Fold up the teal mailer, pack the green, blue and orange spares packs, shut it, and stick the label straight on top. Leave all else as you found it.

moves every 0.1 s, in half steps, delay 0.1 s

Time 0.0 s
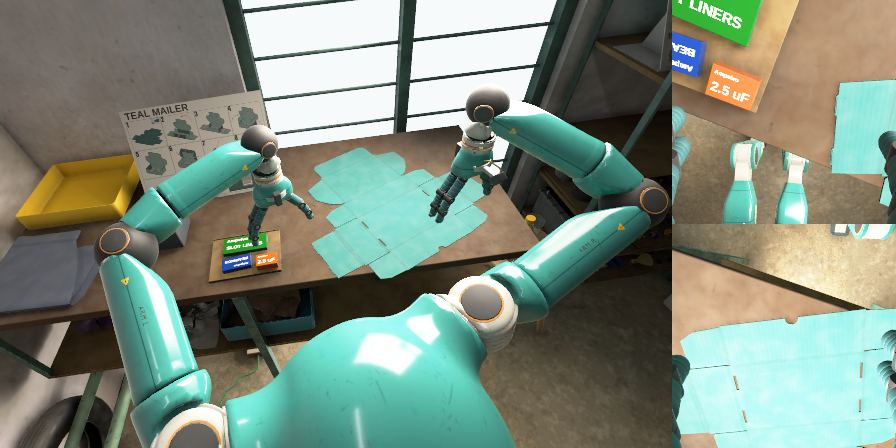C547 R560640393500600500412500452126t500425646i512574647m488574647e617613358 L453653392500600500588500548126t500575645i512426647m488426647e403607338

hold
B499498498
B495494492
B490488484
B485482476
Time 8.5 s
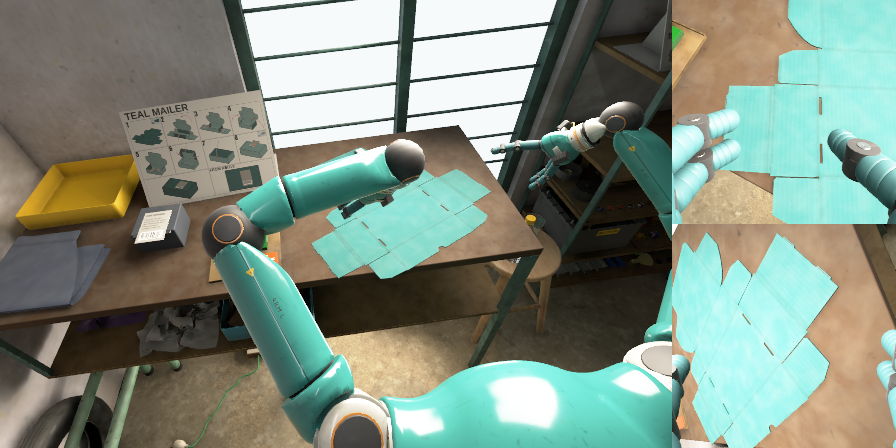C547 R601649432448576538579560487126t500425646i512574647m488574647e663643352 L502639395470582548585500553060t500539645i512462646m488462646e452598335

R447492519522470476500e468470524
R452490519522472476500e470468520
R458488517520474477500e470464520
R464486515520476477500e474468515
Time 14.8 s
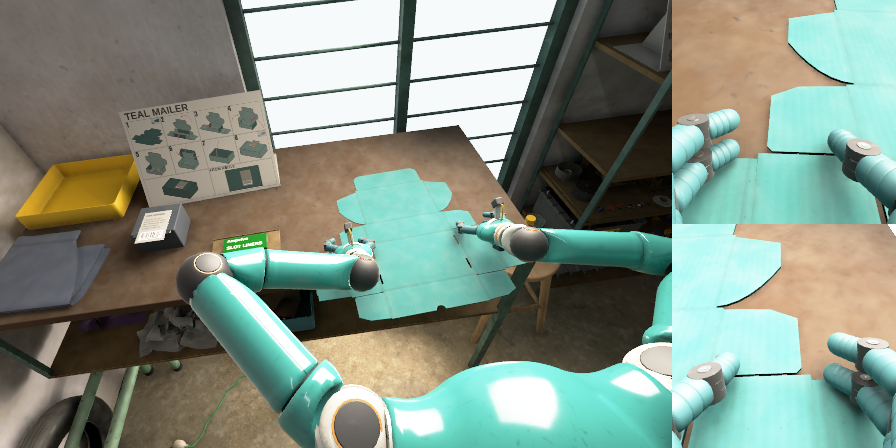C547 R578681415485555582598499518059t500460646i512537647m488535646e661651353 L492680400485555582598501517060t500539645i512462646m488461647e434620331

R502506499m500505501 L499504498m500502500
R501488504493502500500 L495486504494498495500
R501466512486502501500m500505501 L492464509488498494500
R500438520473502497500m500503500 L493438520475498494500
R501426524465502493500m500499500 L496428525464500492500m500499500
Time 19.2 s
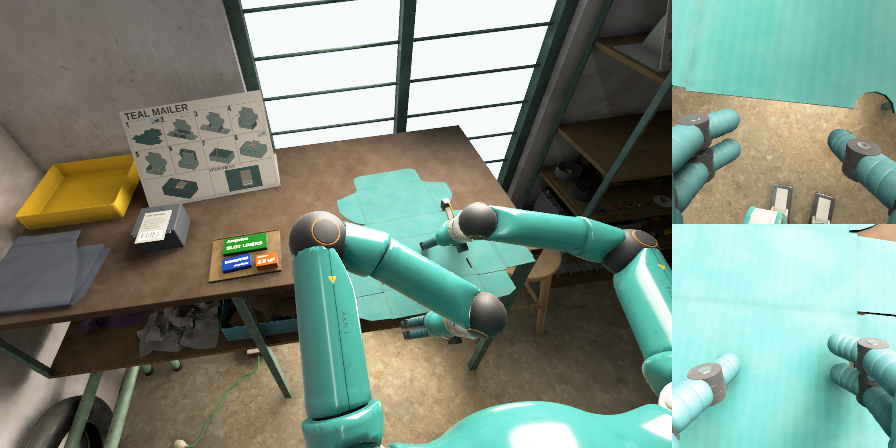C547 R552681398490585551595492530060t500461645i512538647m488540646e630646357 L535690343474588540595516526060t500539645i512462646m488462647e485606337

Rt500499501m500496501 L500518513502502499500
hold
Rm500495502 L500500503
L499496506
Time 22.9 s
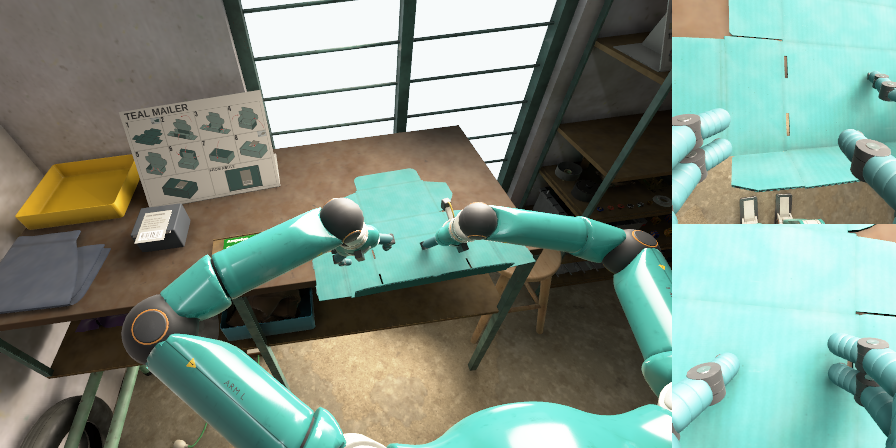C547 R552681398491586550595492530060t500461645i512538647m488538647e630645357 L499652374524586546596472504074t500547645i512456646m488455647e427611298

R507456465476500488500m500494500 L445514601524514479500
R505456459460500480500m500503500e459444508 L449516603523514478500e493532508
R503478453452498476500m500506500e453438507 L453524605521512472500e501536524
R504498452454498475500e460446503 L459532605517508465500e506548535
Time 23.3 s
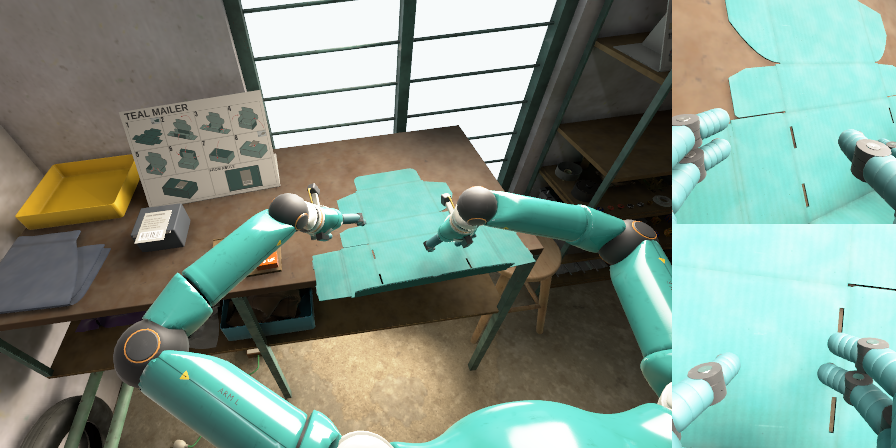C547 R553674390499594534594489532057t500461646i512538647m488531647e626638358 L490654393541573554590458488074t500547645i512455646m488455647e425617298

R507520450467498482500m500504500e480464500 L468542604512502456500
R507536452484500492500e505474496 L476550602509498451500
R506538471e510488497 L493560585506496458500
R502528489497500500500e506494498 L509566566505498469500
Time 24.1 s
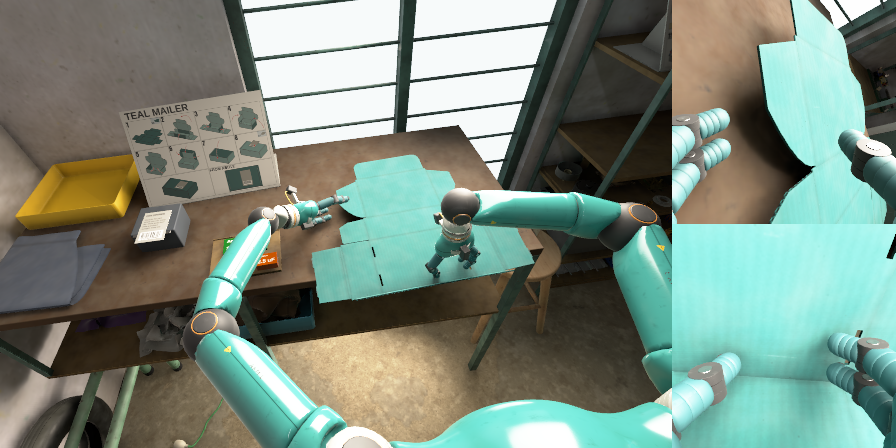C547 R555683378511599510592486537059t500461646i512538647m488538647e623629358 L484670425568541560563424481075t500547645i512455646m488455647e433642316

hold
Rt500499500
hold
hold
L501500502
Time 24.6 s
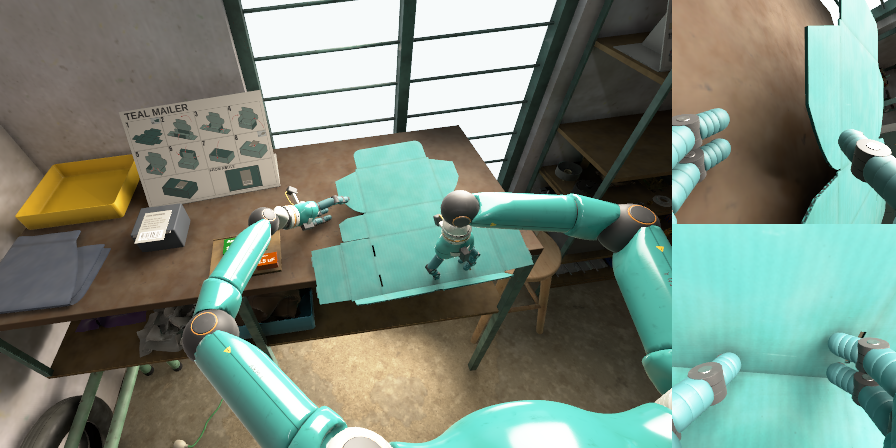C547 R555683378511599510592486537059t500461646i512538647m488538647e623629358 L484670425568541561563424481075t500547645i512455646m488455647e433642316

Ri500501500 L504498502
hold
hold
hold
L532502506
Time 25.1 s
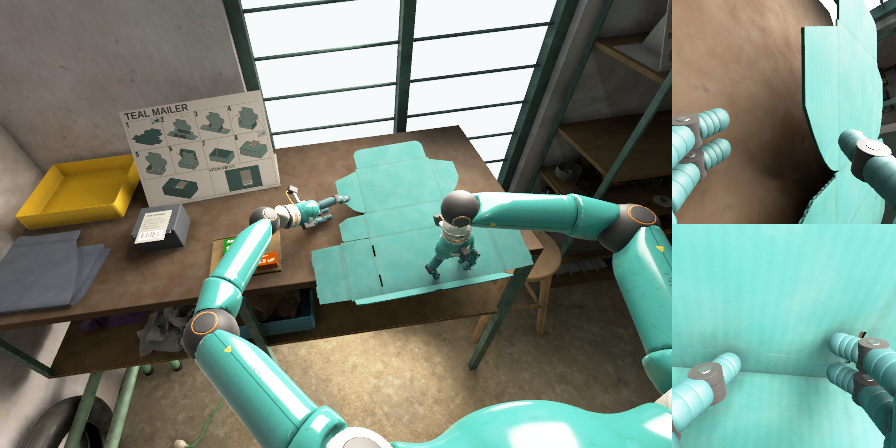C547 R555683378511599510592486537059t500461645i512538647m488538647e623629358 L485670425568541561563424481075t500547645i512455646m488455647e433641316

L562502513
Rt500498500 L576500515
R500498503 L568498514
R497474510504500502500 L543500508
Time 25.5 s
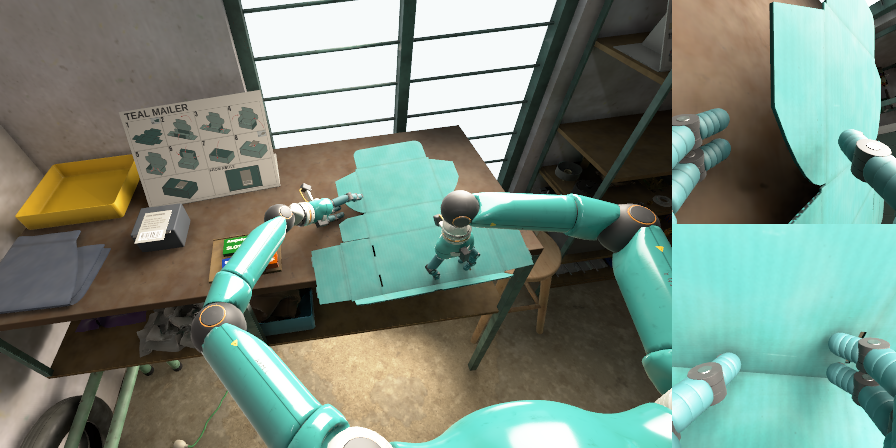C547 R555683378511599510592486537060t500461645i512538647m488538647e623629358 L495670427568541560563424481075t500547645i512455646m488455647e437641319

R493450518511500504500 L515500504
R492454526525502514500
R489472533540502520500t500501500
R488490541546502525500 Li500500501
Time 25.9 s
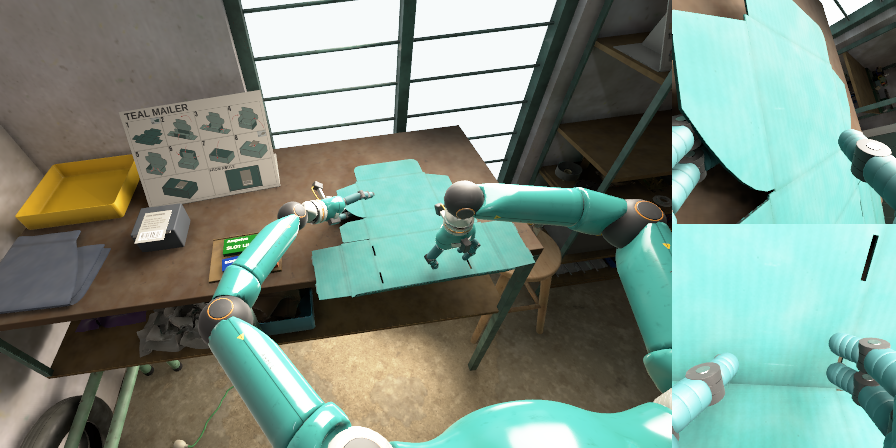C547 R553675383504597523593488534061t500460645i512538647m488538647e626625357 L501670428568541560563424481075t500547645i512455646m488455647e439640322

R486506548545500524500
R485524556529500516500
R487536557513500508500
R492538536 Li500501500
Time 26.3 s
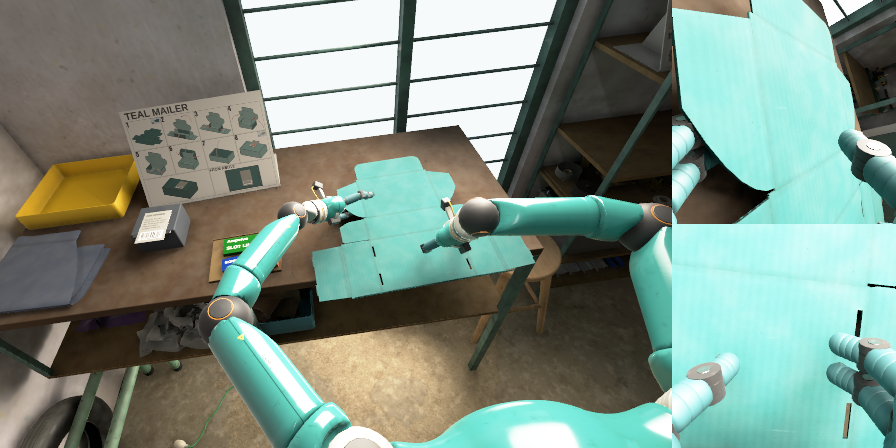C547 R550677394492587548595492531060t500461645i512538647m488538647e630630357 L501670428568541560563424481075t500547645i512454647m488455647e439640322

R497530512
R500530500
R502534499
R502534499 Li500503499
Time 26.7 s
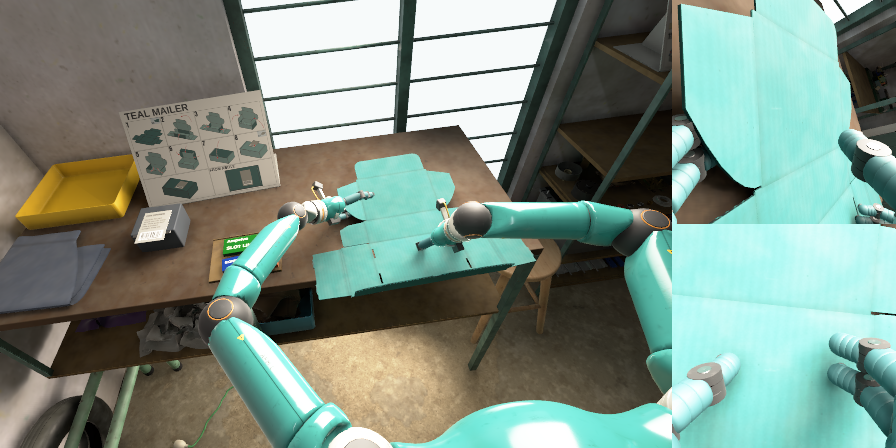C547 R549681398491586550595492531060t500461645i512538647m488538646e629632357 L501670428568541560563424481076t500547645i512453647m488455647e439640322

hold
R503534500
Rt500498501 Li500504500
Rm500498501
Li500504500
Rt500497502m500497502 L498500501501502502500t500497500i500502500m500503500
L499492498510510510500t500494500i500505500m500505500
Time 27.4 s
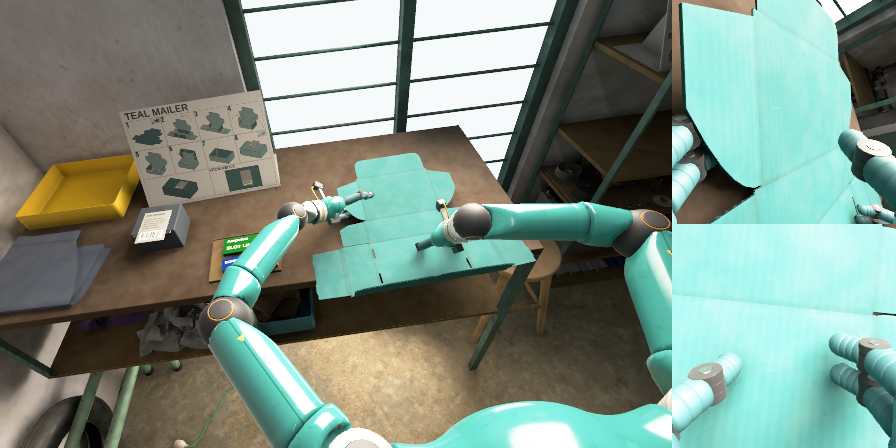C547 R549681397490586551595492531060t500462645i512538647m488540646e629632357 L501670428568541560562424481075t500547645i512453646m488455647e439641322

L499482496518520521500t500484498i500513499m500512499
Rt500496501m500496502 L499478496523524528500t500477496i500520498m500518498
L501472494525524524500t500503500i500504500m500498500
R503536500 L504458482522528506500
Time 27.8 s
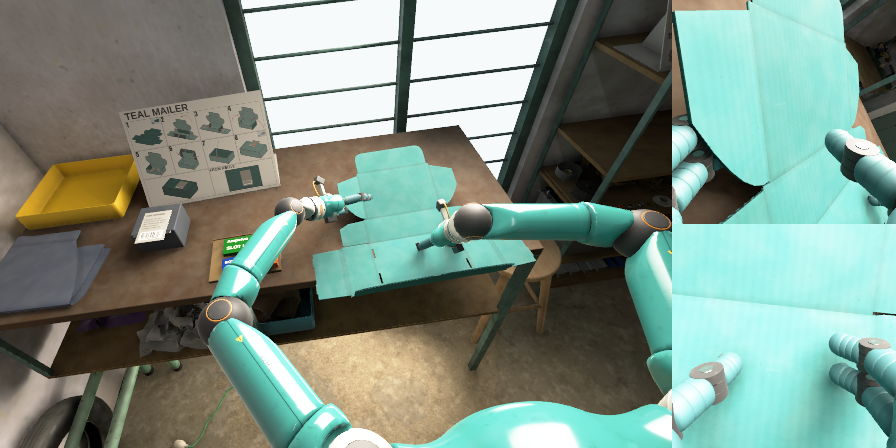C547 R549681397490586551595493531060t500462646i512538647m488539646e629632357 L501667427570543557568436464054t500533644i512460646m488465646e439640322

L508446467518532491500t500514502i500495501m500488501
Rt500496500m500496501 L509450456523538490500i500499500m500495500
L512458449532544499500
Rt500495500 L518468444536546508500i500504500
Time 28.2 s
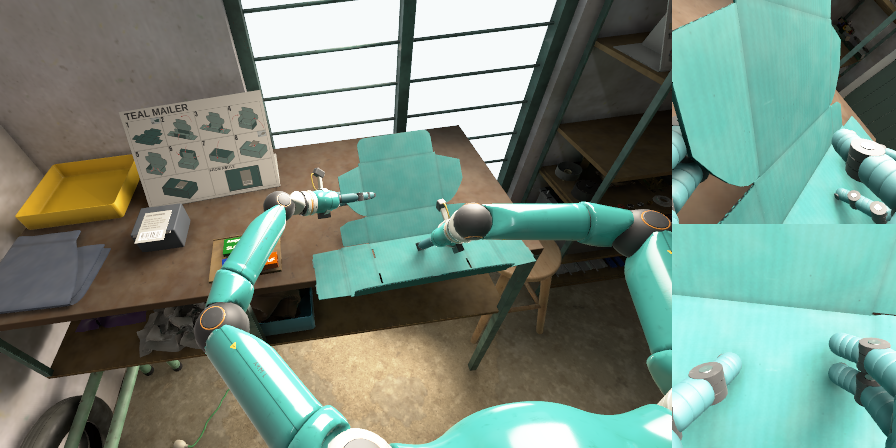C547 R549681397491586551595492531060t500462646i512538647m488539647e629632357 L502656419582534546557445439070t500542645i512454647m488456647e437643320

L521476442538544514500m500503500
L520490440540542517500i500505500e490498490
Rt500496501 L517504440540540517500i500505500m500504500
L511522444542534516500i500505500m500505500
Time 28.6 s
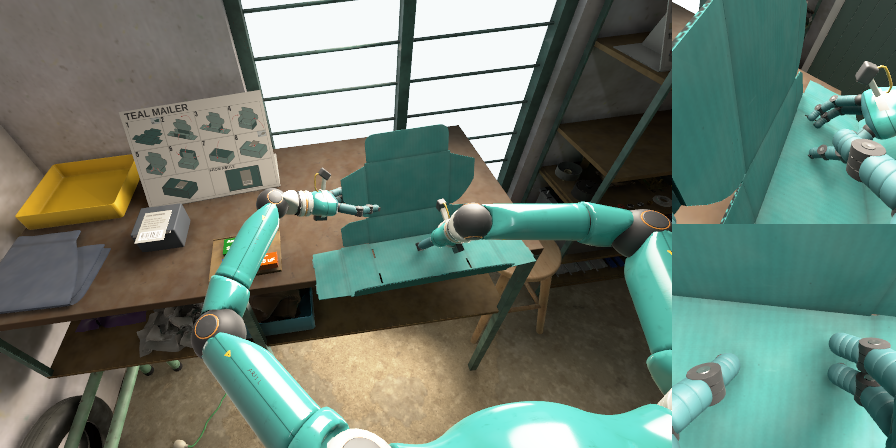C547 R549681398491586551595492530060t500461645i512538647m488538646e629632357 L506650405591531527536472411070t500543645i512455647m488455646e435644318

Rm500496502 L505540454538528514500i500505500
L496558471522518509500m500505500
L489568486507508502500i500504500
Rt500496501 L491570494500502500500
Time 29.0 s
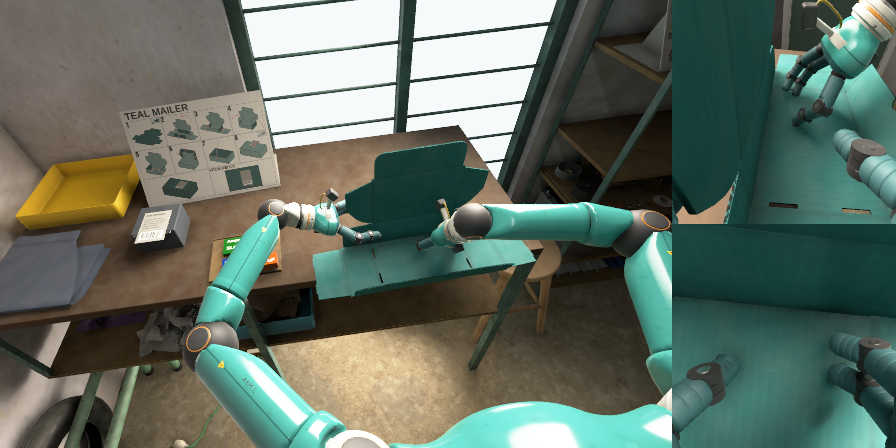C547 R549681398491586551595492531060t500461645i512538647m488538646e629632357 L507657394592534517518500402068t500543645i512458647m488457646e432648313

L494566499500500500500
L502560503505496504500
L511552504512490506500e493530480
L522538506520480507500e487536470
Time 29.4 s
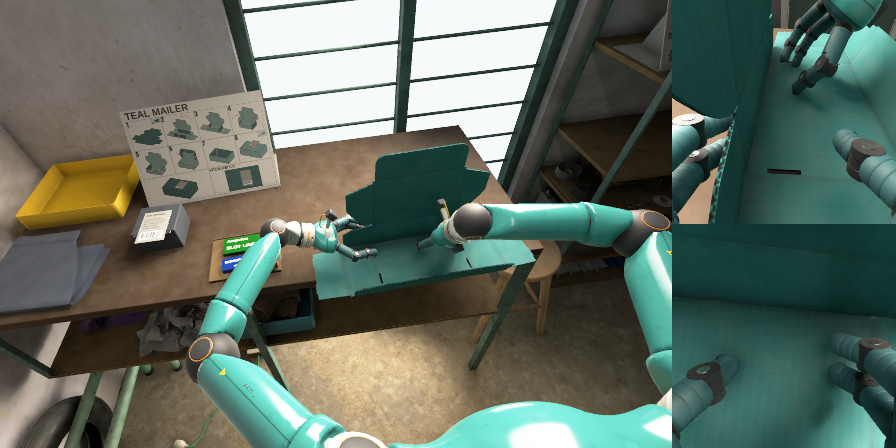C547 R549681398491586551595492530060t500461645i512538647m488538647e629632357 L506671394592534519519503402067t500543645i512458647m488459646e431655311

L530524507525470506500e483528463
L536518508526466505500e481508467
L535514507525468504500
L524508505516480501500m500501500
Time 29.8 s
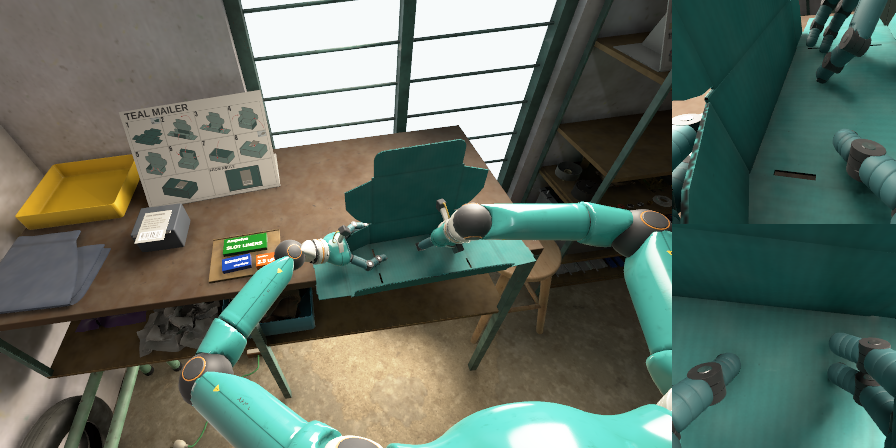C547 R549681397491586551595492530060t500461645i512538647m488538647e629632357 L511677395584533542537521410067t500543645i512457647m488460646e427660304

Li500505500
Li500506500m500500501
Rm500496501 Lm500499501
Rt500495501
L504504505i500507500m500499500
L503508508
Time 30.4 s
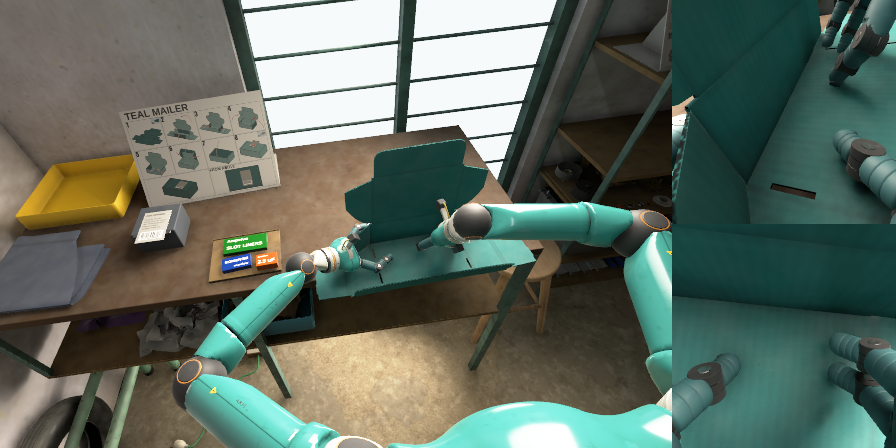C547 R549681397491586551595492530060t500461645i512538647m488538647e629632357 L513678396580530552545528415068t500543645i512456647m488459647e426659302

L503516508i500507500
L504522505i500507500
L502524503
L500528503
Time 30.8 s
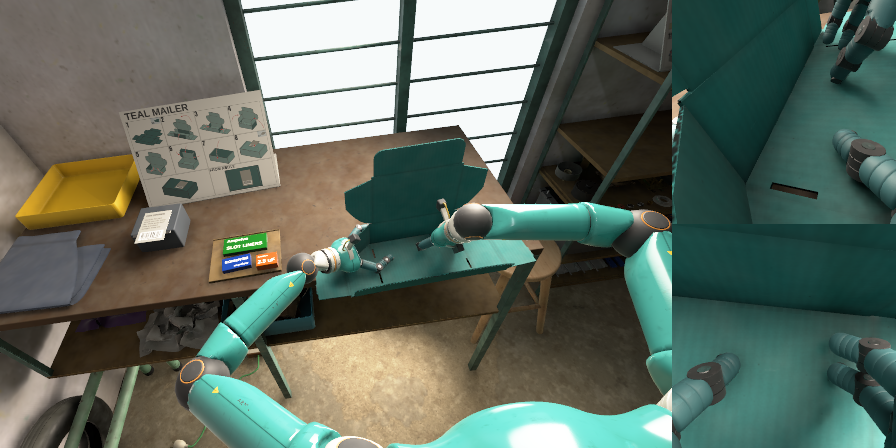C547 R549681398491586551595492531060t500461646i512538647m488538647e629632357 L514679396580530552545528415067t500542645i512458647m488459647e427660303

L500530503
Lt500502501
Lt500503501
hold
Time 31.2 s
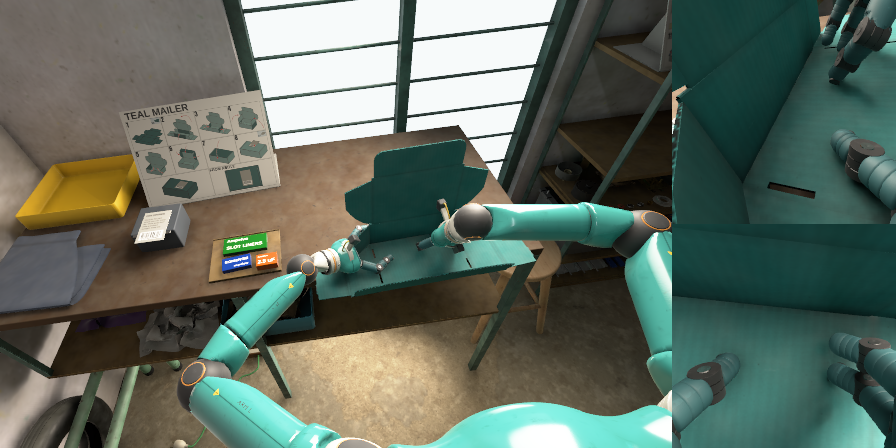C547 R549681397491585551595492531060t500461646i512538647m488538647e629632357 L514679396581529551545527415066t500541645i512458647m488458647e427662303

Lt500504501
Rm500497501
R500530500m500497500 Lt500505500
R500498500e497488500 Li500505499
R506460501e502466496
R531424502t500498500m500499500 Lt500505501
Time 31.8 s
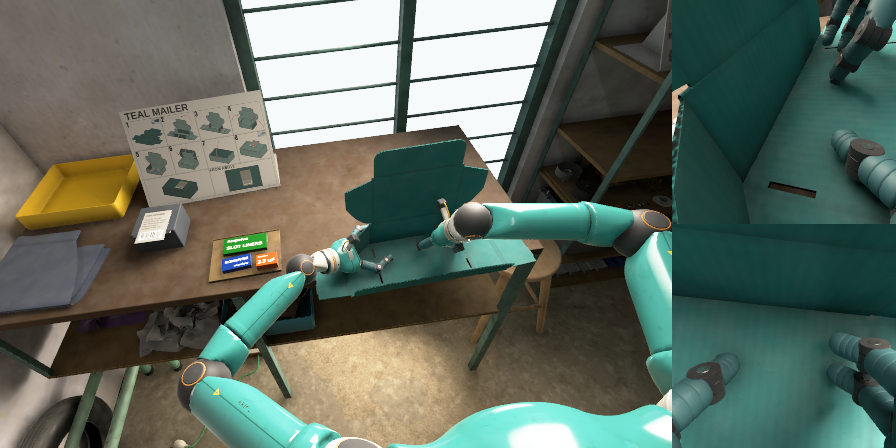C547 R550679397491587549595492531062t500458646i512538647m488536647e629629357 L514679396581529551545526414066t500542645i512459647m488458647e427662303

R562416499t500503499i500496500m500497500
R581438505498500504500t500509499i500495500
R588462512497500510500t500504499i500495500 Lt500505501i500504500
R597490523495502516500t500505500m500499500
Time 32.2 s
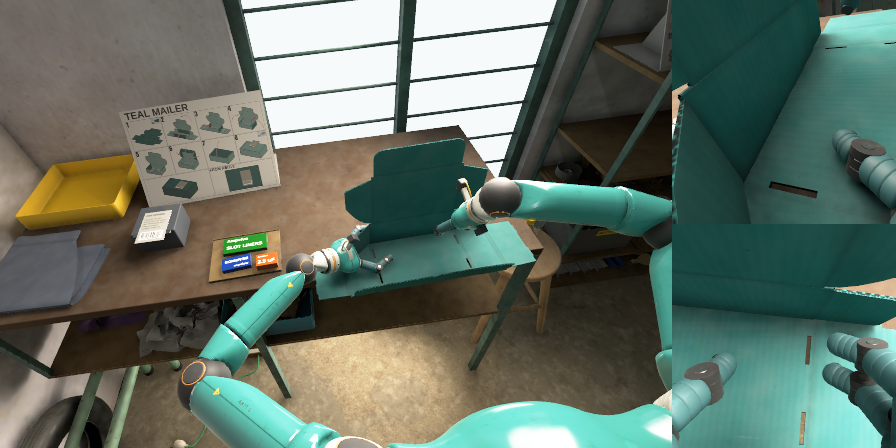C547 R563664398489587549595495531056t500462646i512535647m488534647e645623350 L513679396581529551545526414066t500542645i512459646m488458647e427662303

R603512531493502520500t500502500m500498500 Li500503500
R605524537494500522500t500507499i500495499m500495499 Lt500506501
R603528541494500522500t500502500i500498500m500499500
R585530551493500520500i500501500m500501500
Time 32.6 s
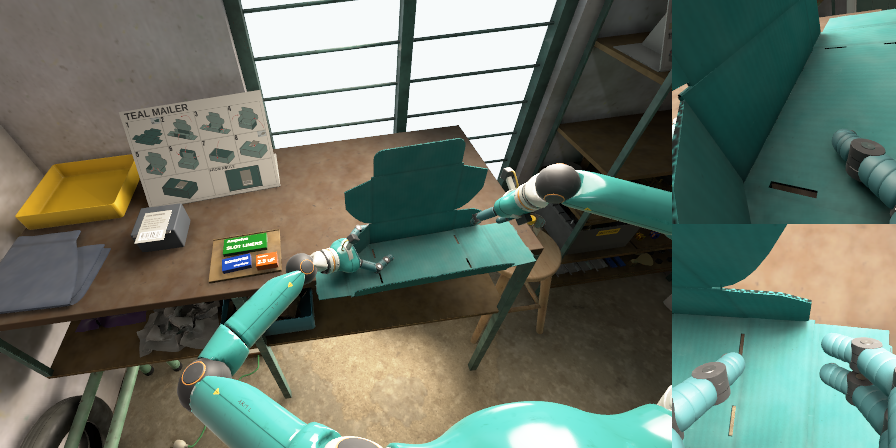C547 R586666404476586545595511530048t500466645i512532646m488531646e665627337 L513679396581529551545526414066t500542646i512459647m488458647e427662303

R561532565492500519500i500502500e523512480
R526532575491498514500 Lt500507500
R493530578490498507500
R456526558494498502500
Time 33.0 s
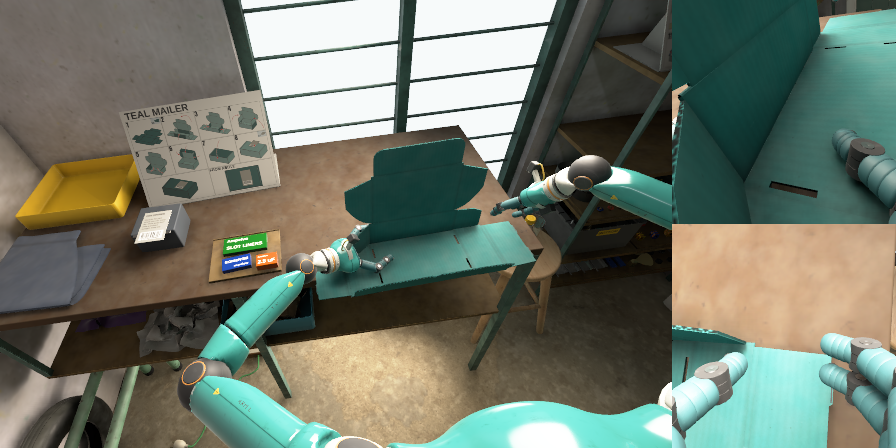C547 R596671416465585540592524530049t500466645i512533646m488532647e667630337 L513679396581529551545526414067t500542646i512459647m488458647e427662303

R435518533498500501500 Lt500507500i500503499
R454510515
hold
R498502501 Li500502500
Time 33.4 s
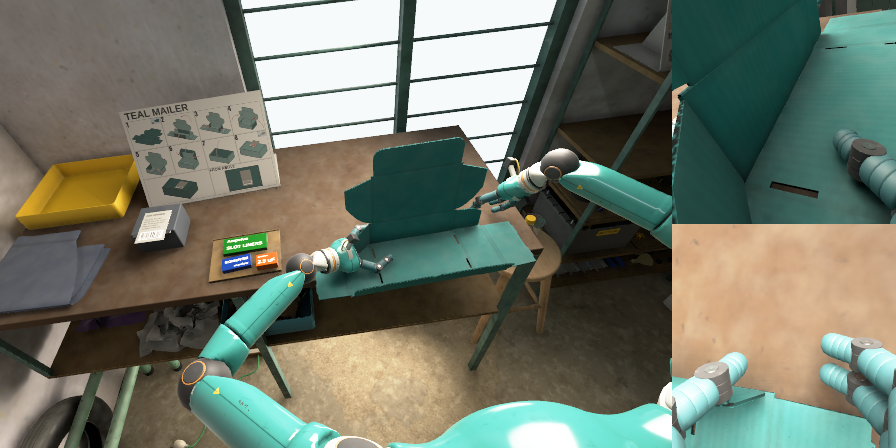C547 R586675424464585537592526530050t500466645i512533646m488532647e656634345 L513679397581529551545525414067t500543645i512459646m488458647e427662303

hold
hold
hold
Lt500507500
R499504506
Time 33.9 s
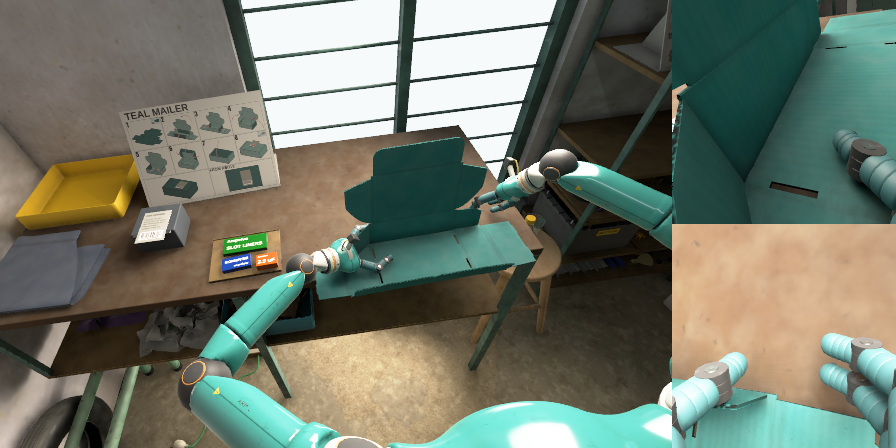C547 R586675424464585538592526530050t500466645i512533646m488532647e656634345 L513679397581529551545526414067t500543645i512458646m488458647e427662303

hold
Lt500508501i500502500
hold
hold
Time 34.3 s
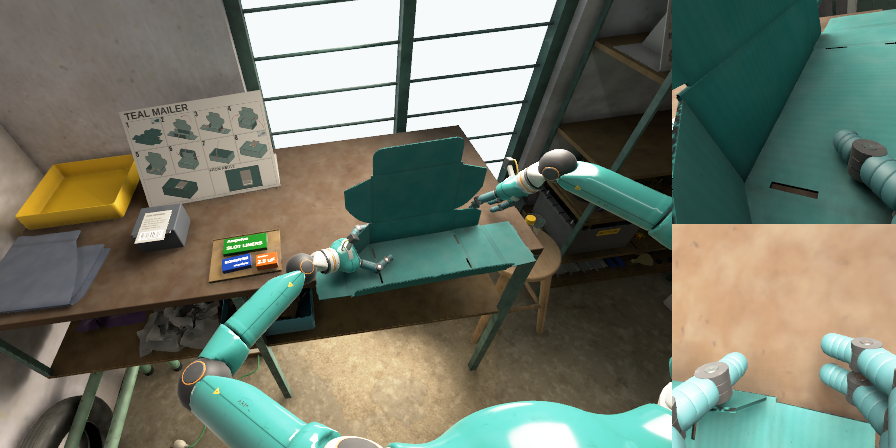C547 R586676424464585538592526530050t500466645i512533646m488532647e656634346 L513679397581529551545526414067t500543645i512458646m488458647e427662303

R491502482
R485502459
R491502447499500498500
R497502442499500496500
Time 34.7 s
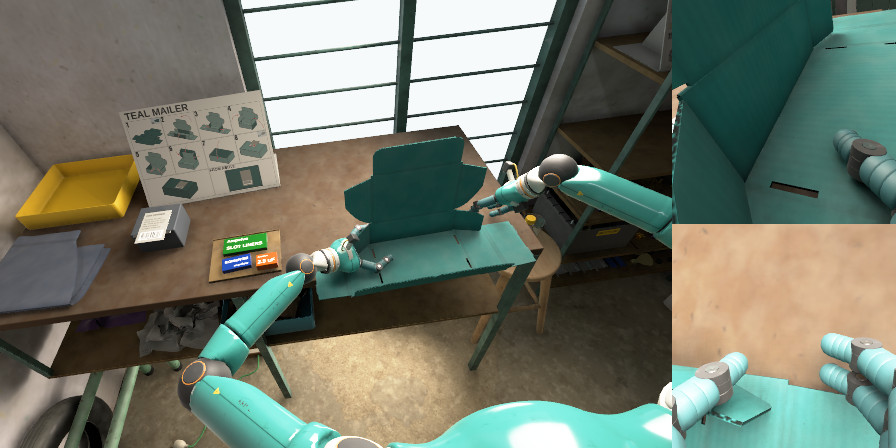C547 R584675418464585538592526530049t500466645i512533646m488532647e658633344 L513679397581529551545525414067t500543645i512458647m488458647e427662303

R491500442502504493500
R478498444506506491500
R463498453508506487500t500499500
R450498463509508486500e468488524
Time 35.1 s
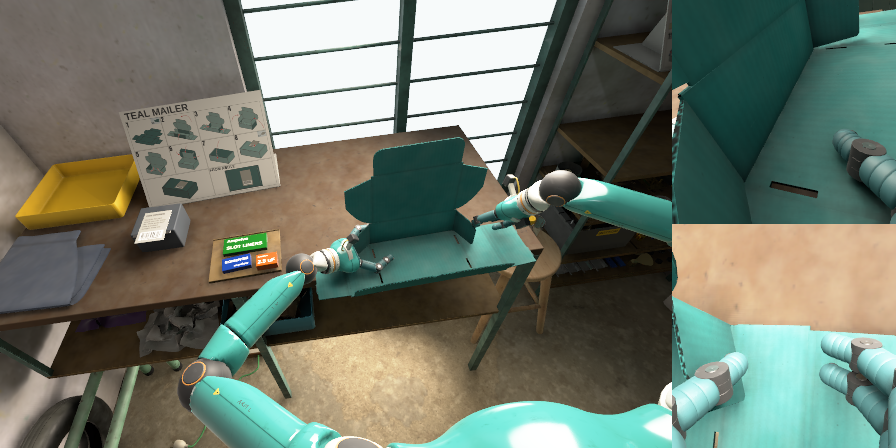C547 R580675404472586543595518527049t500466645i512533646m488532647e661631342 L513679396581528551545525414067t500543645i512458647m488458647e427662303

R444498479514510485500e454486532
R444498492515510484500
R448498504516510485500
R455498513516510488500
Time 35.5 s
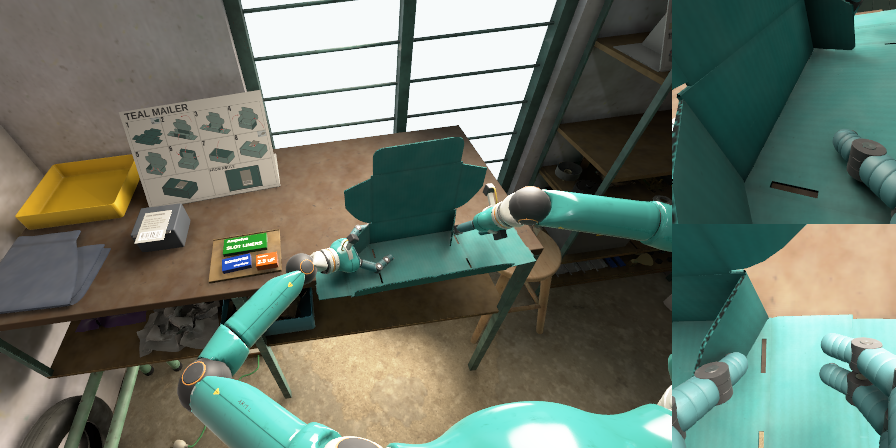C547 R568674402485583554598504521049t500466645i512533646m488532647e649629349 L513679397581529551545525414068t500543645i512458647m488458647e427662303

R466500521512506493500
R472502523509502498500t500498500
R481502524
R487502520501500502500
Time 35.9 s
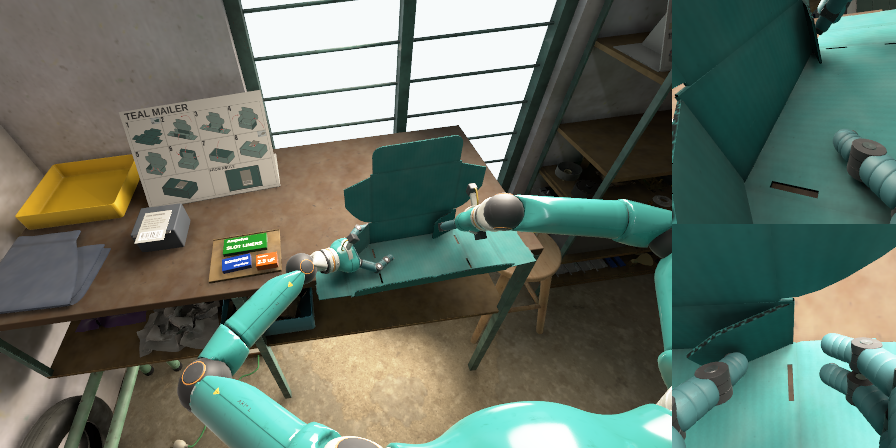C547 R563673406489579560598500518050t500466645i512533646m488532647e643629352 L513679397581529551545525414068t500543646i512457647m488458647e427662303

R495502514
Li500503500
R500502503t500499501
Lt500507500
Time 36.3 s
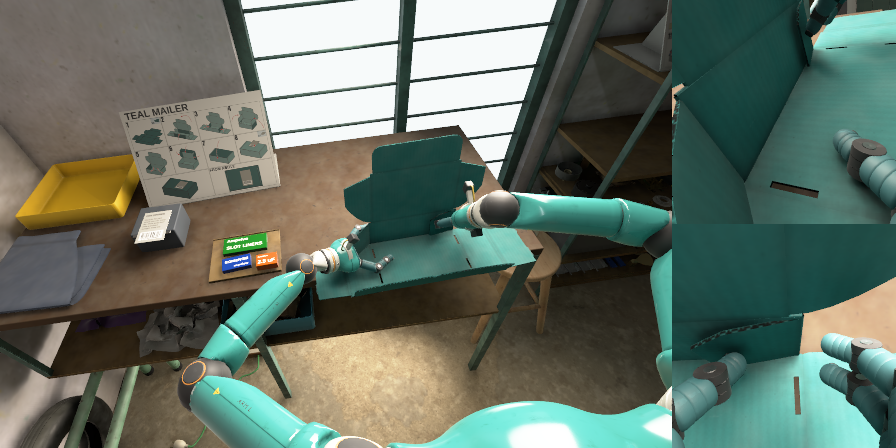C547 R562673408489579560598500518050t500465645i512533646m488532647e641630353 L513679397581529551545525414068t500543646i512457647m488458647e427662303

R503498498t500495501i500505500m500505500 Li500504500
R523474478496500498500t500493500
R544448452490502497500m500505500
R553440441480510497500t500496499
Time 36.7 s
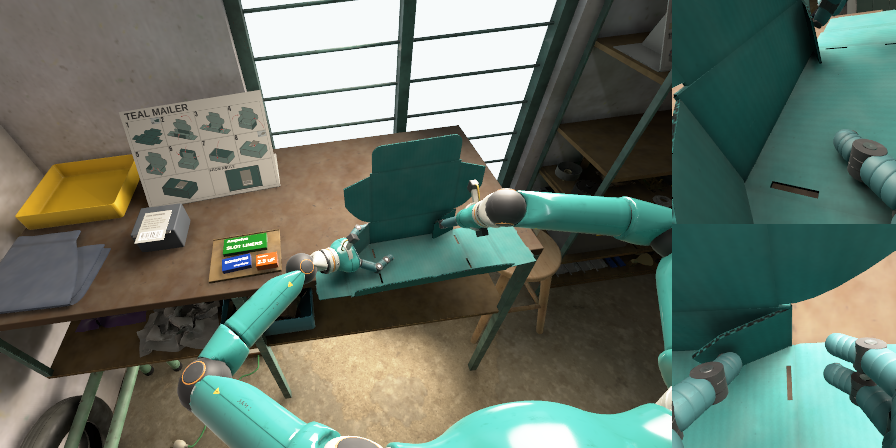C547 R566667402490581558598500517060t500460646i512537646m488537647e645626351 L513679397581529551545525414068t500543645i512457647m488458647e427662303

R555448437472516496500t500495499i500505500m500505500 Li500505499
R558466434473514497500t500489500i500513500m500513500
R566484431477508500500t500483500i500520500m500520500e554478462
R573502431481506502500e569488451 Lt500506501
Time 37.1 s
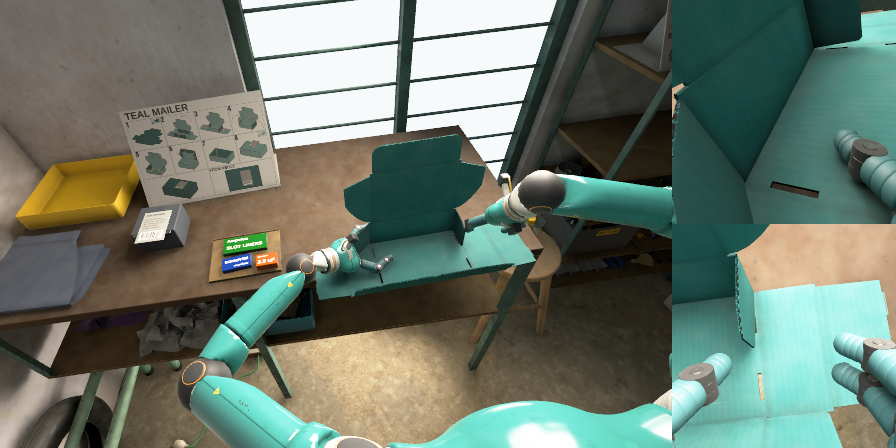C547 R579659387495590544600501509081t500450646i512548647m488548647e654620344 L513679397581528551545525414068t500543645i512457646m488458647e427662303

R577512430483504500500e573492443
R576518431483504500500
R572522436483504500500 Li500505500
R558538454486502501500
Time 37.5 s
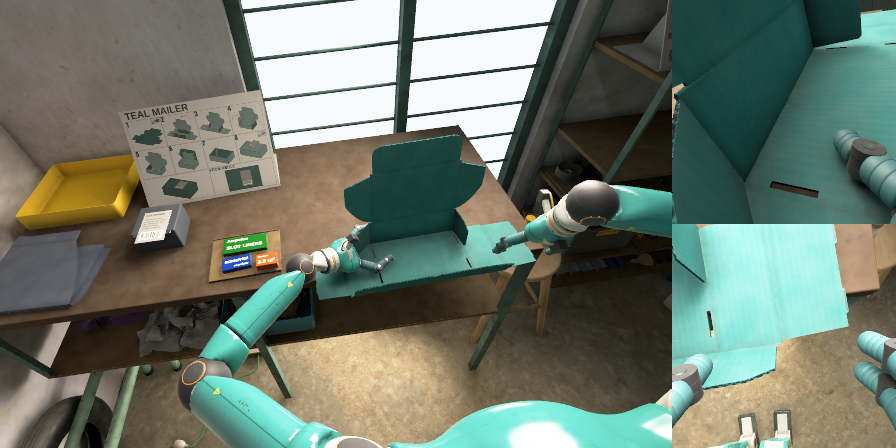C547 R594662373495594535600503506099t500441645i512558646m488558647e666619334 L513679397581529551545525414068t500543645i512457646m488458647e427662303

R539554476490502500500 Li500506500
R519576498
R503584520497500500500 Lt500506500
R494558539500500500500
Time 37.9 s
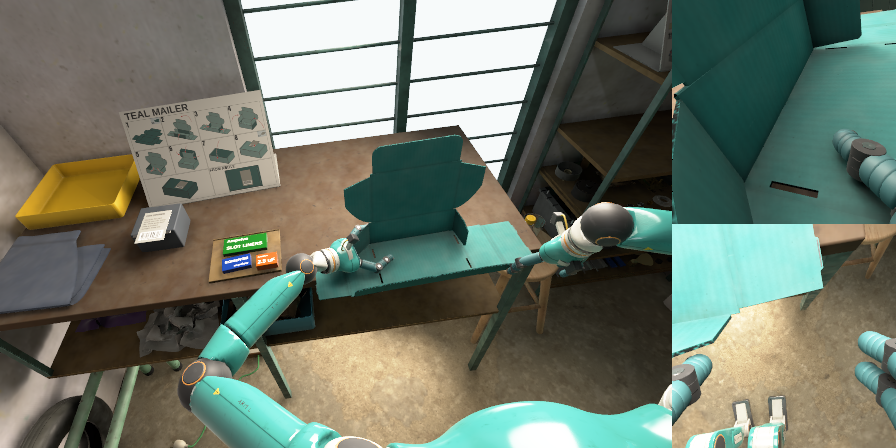C547 R601675369496595529600503504100t500441645i512558646m488558647e674621326 L513679397581529551545525414068t500543646i512457647m488458647e427662303

R489522553503500500500
R485500556502498503500
R477492557500498507500e478502524
R465492553496494508500e473504530
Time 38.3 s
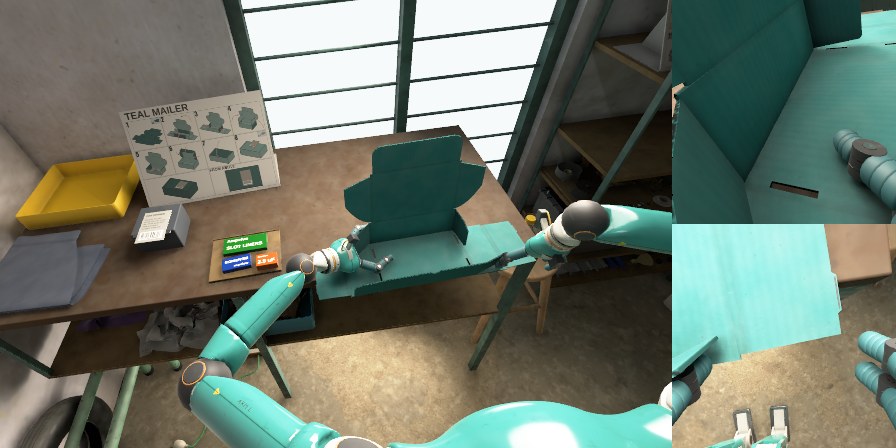C547 R597679381493595530600506506100t500441645i512558646m488558647e670626332 L513679397581528551545525414068t500543645i512458647m488458647e427662303

R455492546493490508500e465506536 Li500506499
R446494535492486503500
R441496524492484499500 Lt500505501
R440496513491482494500t500499500
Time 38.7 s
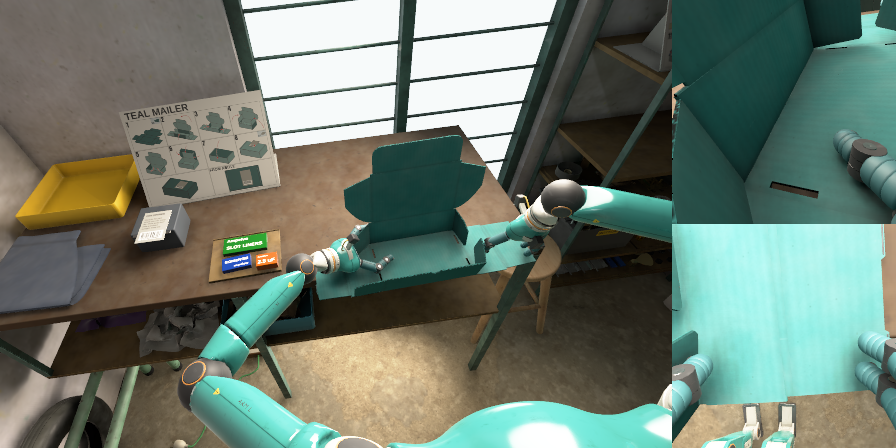C547 R588678388488596524599509514099t500442645i512558646m488558647e664627339 L513679397581529551545525414068t500543645i512458646m488458647e427662303

R443498500488484491500
R449500488490484487500 Li500507500
R456502478491484484500t500498500
R466502475492488486500
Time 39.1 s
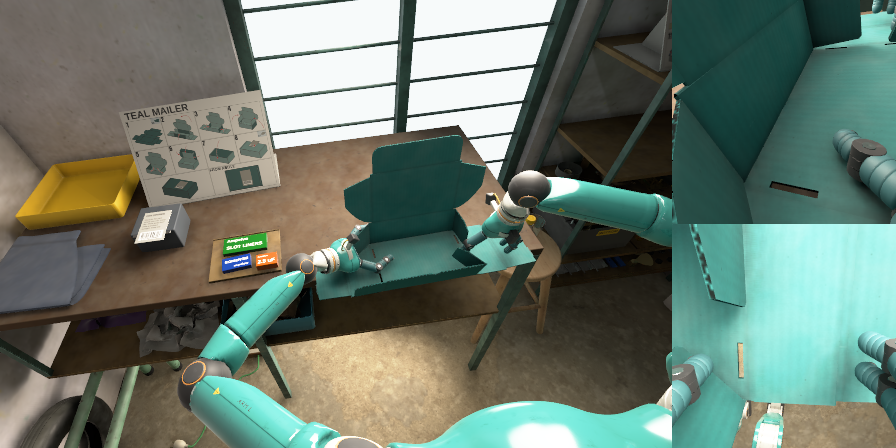C547 R576677386493599515597503526099t500442646i512558646m488558647e651628348 L513679397581529551545525414068t500543645i512458647m488458647e427662303

R476502475493492488500
R488504477497496492500
R493506480 Li500507499
R497506490
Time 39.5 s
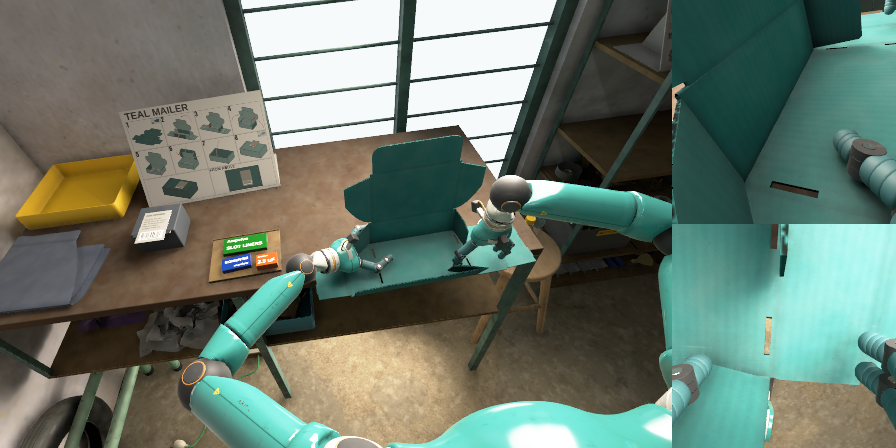C547 R572678381500599511595497531100t500441646i512558646m488558647e643627352 L513679397581528551545525414068t500543645i512458647m488458647e427662303

hold
hold
Rt500499499
R500494500500502500500t500504500i500495500m500496500 Lt500504500
R501462492506510508500t500512500i500487500m500488500
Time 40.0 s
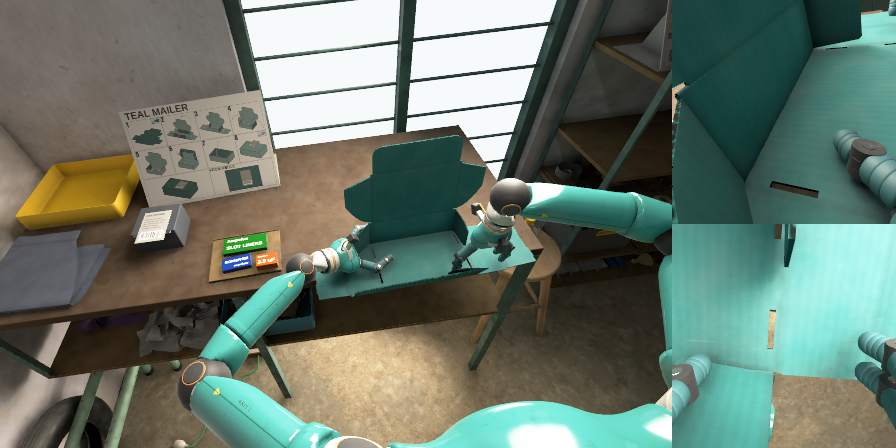C547 R571678380500599511595497531100t500441645i512558646m488558647e643627352 L513679397581528551545525414067t500543645i512458647m488458647e427662303

R508430484512520519500t500512500e541466475
R530428487509524528500t500509500i500494500m500495500e568468457
R555448497502522533500t500502500 Lt500504501
R576480505502520533500t500500501i500494500m500495500
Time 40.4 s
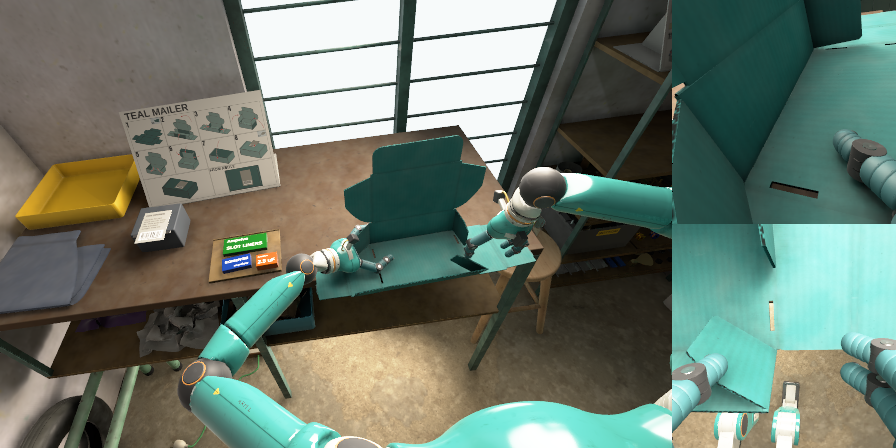C547 R575665377486597519598511517078t500453645i512546646m488548647e652622346 L513679397581528551545525414067t500543645i512458647m488458647e427662303

R590508513504520529500t500511500i500485499m500485499
R596528516503518528500t500525497i500477498m500475498
R600536518503518528500t500500499i500502500m500499500
R602542519503518528500t500492500i500511501m500509501
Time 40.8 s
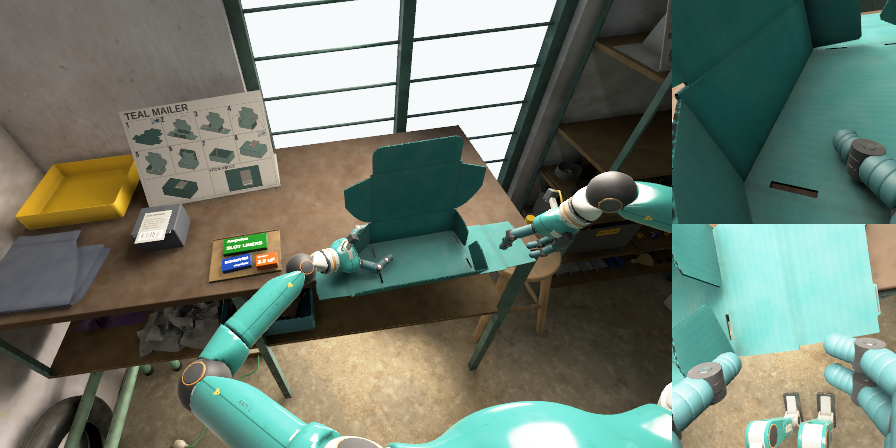C547 R598668380466590526594535501046t500468645i512531645m488531646e678623321 L513679397581528551545525414067t500542645i512458647m488458647e427662303

R599544519503516528500m500514501
R592550519503516528500i500507500
R584558520506514528500
R567570520509506528500
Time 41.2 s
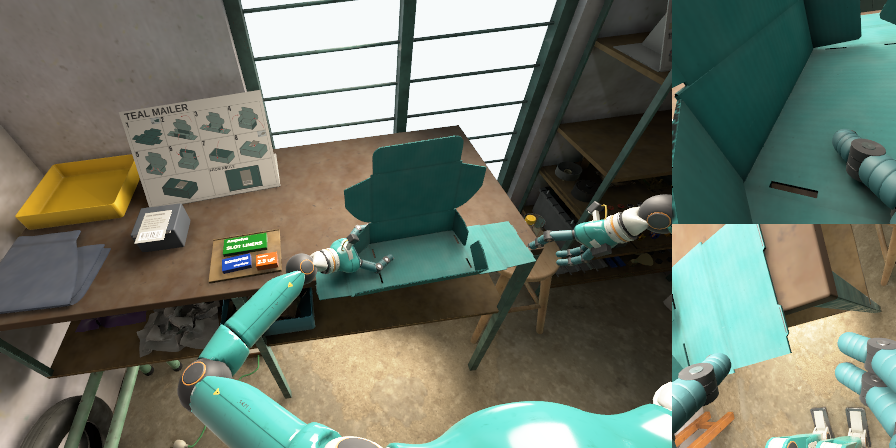C547 R616677383453582532585552493073t500454646i512545647m488544647e685619305 L513679396581528551545525414067t500542645i512458647m488458647e427662303

R551578522509498526500
R526584518508496521500
R497582510506496515500
R468568501
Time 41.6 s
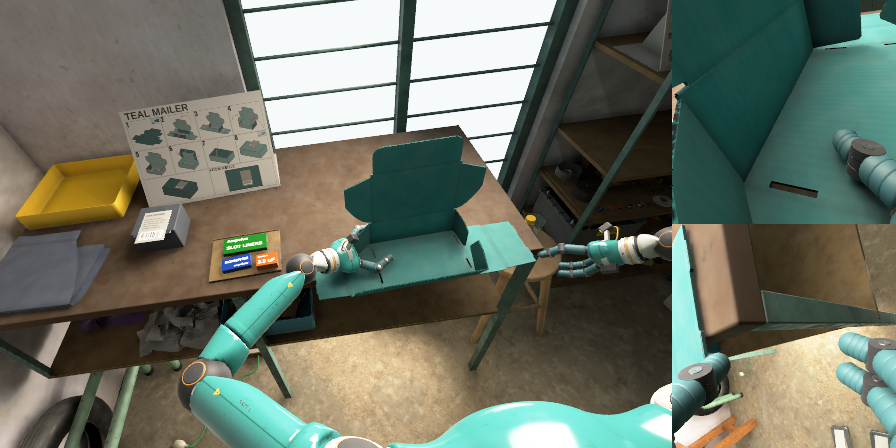C547 R624694386438570536574567497074t500454646i512545646m488544647e686620301 L513679396581528551545525414067t500542645i512458647m488458647e427662303

R450550497 Lt500505500
R462528496
R483510498
Lt500505501
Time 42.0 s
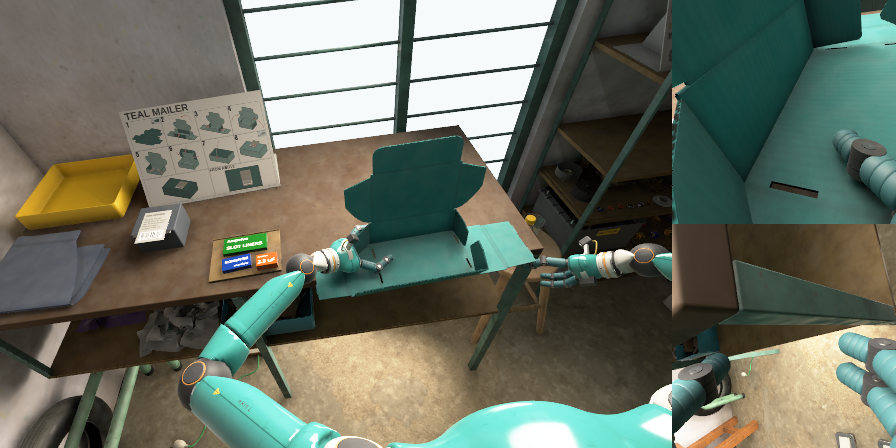C547 R616702386437569537573568498074t500454646i512545646m488544647e686625307 L513679397581528551545525414067t500543645i512458646m488458647e427662303

hold
hold
R494490502 Li500506500
R488476501
